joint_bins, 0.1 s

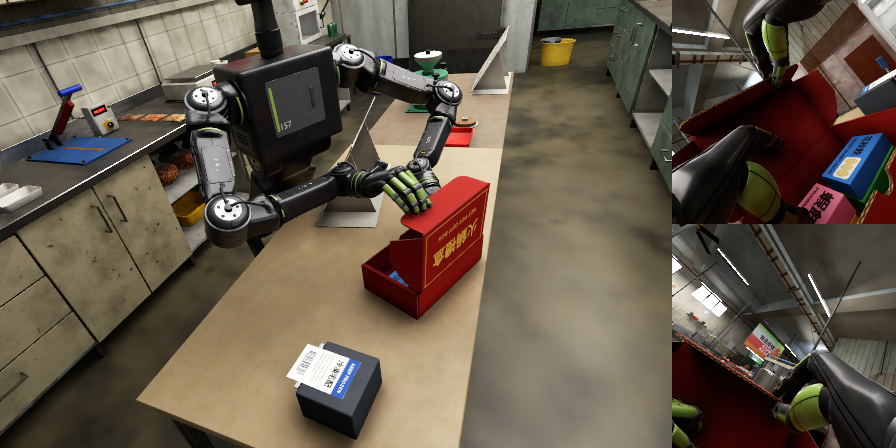R joints 60 24 -93 113 -40 -86 94, 531 -3 1018, 88 8 -48, 47 4 88, 3, tips 15 35 125, 22 53 126, 4 53 125, -13 52 122, -27 51 109. L joints 53 48 -93 109 -45 -37 110, 513 80 877, 59 -35 -73, -64 36 -68, 91, tips 17 1 124, 21 -103 125, 4 -106 125, -12 -106 121, -28 -102 103. Torso joints 437. Base. Camera 990 -510 1455, -70 44 -56, 61 78 -14

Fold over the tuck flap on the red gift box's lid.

127 128 129 129 132 128 127 48 128 121 128 128 138 127 128 133 128 127 137 128 128 135 128 128 128 128 128 128 128 128 255 128 128 128 128 128 128 128 128 128 128 128 128 128 128 128 128 128 128 128
